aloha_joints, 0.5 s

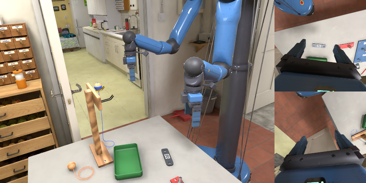R joints -29 29 85 0 -114 29, 530 33 260, 0 0 -100, 0 100 0, 94. L joints 46 -4 119 0 -114 -46, 298 440 194, 0 0 -100, 0 100 0, 94. Torso joints 820. Base. Camera 542 1173 652, -3 -92 -40, -100 6 -7
[0.800, -0.077, 2.075, -0.001, -1.997, -0.801, 1.00, -0.505, 0.512, 1.484, 0.000, -1.995, 0.504, 1.00, 0.820, 0.000, 0.000, 0.000]

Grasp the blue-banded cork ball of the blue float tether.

[0.706, -0.084, 2.124, 0.062, -1.925, -0.632, 0.70, -0.504, 0.515, 1.477, 0.000, -1.992, 0.504, 1.00, 0.820, 0.001, 0.000, 0.000]
